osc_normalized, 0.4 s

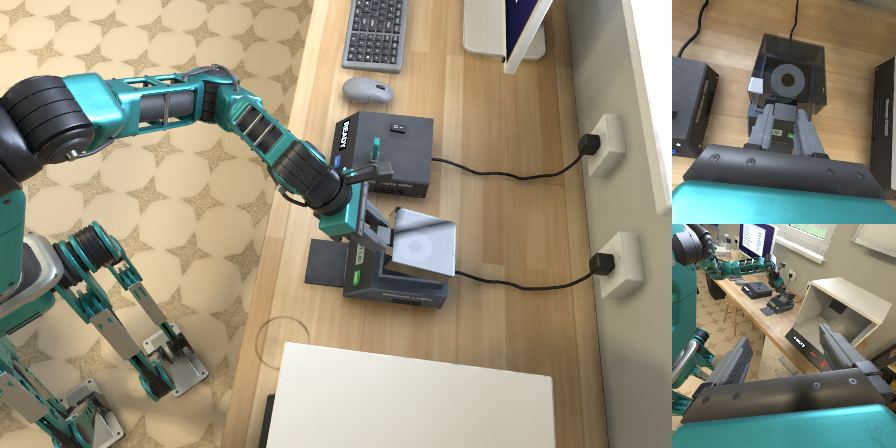R 340 -105 371, 5 95 -29, 91 8 41, 94. L 352 550 142, 41 41 -81, 71 -70 0, 30. Camera 632 230 954, -36 30 -88, 61 79 2

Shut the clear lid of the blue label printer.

[0.000, 0.000, 0.000, 0.000, 0.000, 0.000, -1.00, -0.037, -0.038, -0.178, 0.015, -0.015, 0.000, 0.42]
